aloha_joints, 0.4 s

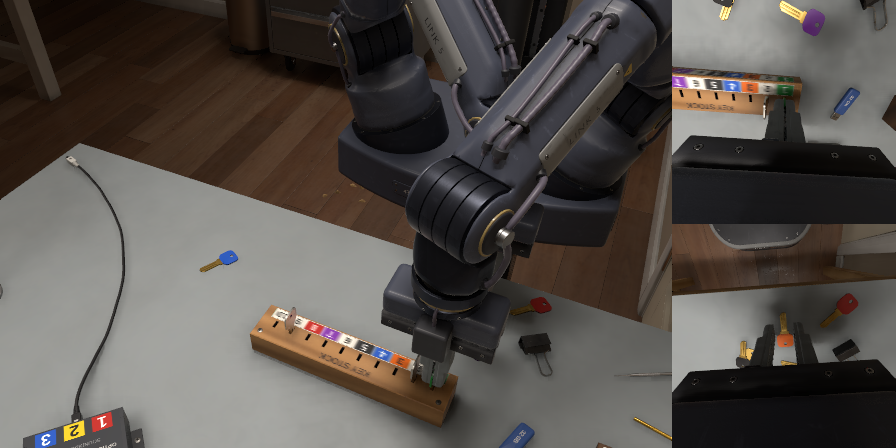R joints -45 47 -1 99 -18 50 57, 366 86 38, 0 0 -100, -2 100 0, 22. L joints -22 47 -10 79 -15 61 23, 542 89 60, 0 0 -100, 1 100 0, 1. Torso joints 484. Camera 924 170 609, -66 -34 -67, -44 90 -1
[-0.388, 0.812, -0.166, 1.379, -0.255, 1.063, 0.397, 0.01, -0.780, 0.820, -0.012, 1.720, -0.313, 0.874, 0.989, 0.20, 0.484]

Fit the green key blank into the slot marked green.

[-0.384, 0.822, -0.166, 1.379, -0.254, 1.053, 0.397, 0.00, -0.778, 0.821, -0.012, 1.718, -0.312, 0.876, 0.988, 0.20, 0.484]
